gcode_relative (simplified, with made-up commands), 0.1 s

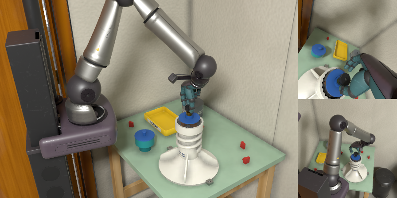R 438 -15 923, 0 0 -100, 7 100 0, 45, tips 14 15 124, 23 75 125, 6 75 125, -10 40 66, -22 39 60. Base. Camera -4 -1044 1577, 24 84 -48, 96 -29 -4

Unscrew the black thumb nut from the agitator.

G91 G1 X0.0 Y-2.0 Z-0.3 A0.0 B0.0 C0.0 S42.0
M100 (index) 0.0 -2.2 0.0
M100 (middle) 0.0 -1.8 0.0
